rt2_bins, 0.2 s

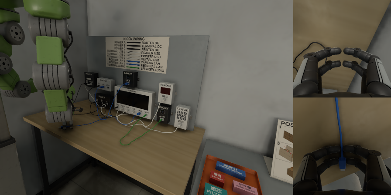R 259 54 847, -3 3 -100, -57 -82 -1, 5, tips 18 -11 130, 18 10 130, -18 16 131, -18 -16 131. L 360 347 922, 4 1 -100, -17 99 0, 3, tips 19 10 131, 18 -10 130, -18 -10 130, -18 9 131. Base. Camera -249 -786 1336, 85 45 -28, 49 -87 6

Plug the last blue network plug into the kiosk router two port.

0 128 128 128 128 128 128 255 128 129 128 128 126 128 128 128 128 128 128 128 128 128 128 128 128 128 248 128 128 128 128 128 128 128 128 128 128 128 128 128 128 128
